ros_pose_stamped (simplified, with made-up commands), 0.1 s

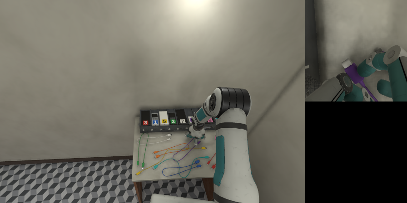R 632 -57 23, 16 -16 -97, -71 67 -23, 52, tips 0 28 100, 14 -3 132, 22 30 126, -22 30 126, -15 -3 133. Base. Camera 26 196 922, 72 8 -69, 11 -99 0
pose: {position: {x: 0.6316, y: -0.0573, z: 0.0226}, orientation: {x: -0.392, y: 0.913, z: -0.106, w: 0.044}}
gripper: {position: 0.0517}
thumb: {thumb_x: 0.0000, thumb_y: 0.0283, thumb_z: 0.0998}
index: {index_x: 0.0138, index_y: -0.0027, index_z: 0.1325}
middle: {middle_x: 0.0216, middle_y: 0.0296, middle_z: 0.1258}
ring: {ring_x: -0.0215, ring_y: 0.0296, ring_z: 0.1257}
little: {little_x: -0.0150, little_y: -0.0030, little_z: 0.1328}
base: {forward: 0.0000, left: 0.0000, turn_left: 0.000}

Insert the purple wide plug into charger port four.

pose: {position: {x: 0.6317, y: -0.0572, z: 0.0226}, orientation: {x: -0.392, y: 0.913, z: -0.106, w: 0.044}}
gripper: {position: 0.0554}
index: {index_x: 0.0086, index_y: -0.0021, index_z: 0.1290}
middle: {middle_x: 0.0235, middle_y: 0.0320, middle_z: 0.1289}
ring: {ring_x: -0.0229, ring_y: 0.0312, ring_z: 0.1279}
little: {little_x: -0.0096, little_y: -0.0024, little_z: 0.1290}
base: {forward: 0.0000, left: 0.0001, turn_left: 0.000}
